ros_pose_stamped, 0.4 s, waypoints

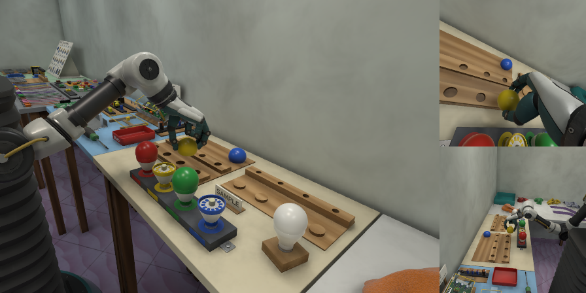R 479 -315 98, 1 0 -100, 94 -33 1, 45, tips 15 15 124, 24 76 125, 6 75 125, -9 41 58, -21 41 52. Base. Camera 96 -854 372, 63 67 -39, 74 -67 4
pose: {position: {x: 0.4793, y: -0.3152, z: 0.0981}, orientation: {x: 0.815, y: 0.580, z: 0.005, w: 0.001}}
gripper: {position: 0.0453}
thumb: {thumb_x: 0.0154, thumb_y: 0.0152, thumb_z: 0.1243}
index: {index_x: 0.0236, index_y: 0.0759, index_z: 0.1254}
middle: {middle_x: 0.0062, middle_y: 0.0751, middle_z: 0.1253}
ring: {ring_x: -0.0094, ring_y: 0.0407, ring_z: 0.0575}
little: {little_x: -0.0214, little_y: 0.0408, little_z: 0.0520}
base: {forward: 0.0000, left: 0.0000, turn_left: 0.000}

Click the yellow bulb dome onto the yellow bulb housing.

pose: {position: {x: 0.3960, y: -0.3478, z: 0.1164}, orientation: {x: 0.886, y: 0.465, z: -0.001, w: -0.001}}
gripper: {position: 0.0304}
thumb: {thumb_x: 0.0178, thumb_y: 0.0508, thumb_z: 0.1142}
index: {index_x: 0.0218, index_y: 0.0577, index_z: 0.1211}
middle: {middle_x: 0.0056, middle_y: 0.0569, middle_z: 0.1197}
ring: {ring_x: -0.0100, ring_y: 0.0413, ring_z: 0.0569}
little: {little_x: -0.0213, little_y: 0.0413, little_z: 0.0515}
